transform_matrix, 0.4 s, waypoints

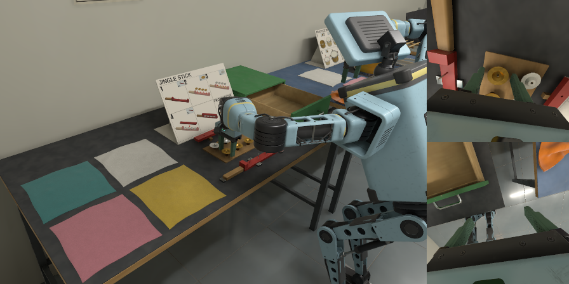R 394 -285 230, 0 0 -100, 0 -100 0, 110. L 490 459 32, 1 0 -100, 100 5 1, 57. Base. Camera -328 1261 749, 64 -57 -51, -65 -76 3
right matrix: 1.000 0.000 0.001 0.394 0.000 -1.000 0.000 -0.285 0.001 0.000 -1.000 0.230; gripper: 0.110
left matrix: -0.051 0.999 0.007 0.490 0.999 0.051 -0.002 0.459 -0.002 0.007 -1.000 0.032; gripper: 0.057
base: 0.000 0.000 0.000

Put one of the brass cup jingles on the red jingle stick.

right matrix: 1.000 0.000 0.001 0.394 0.000 -1.000 0.000 -0.285 0.001 0.000 -1.000 0.229
left matrix: -0.057 0.998 0.007 0.491 0.998 0.057 0.000 0.459 -0.001 0.007 -1.000 0.033; gripper: 0.044
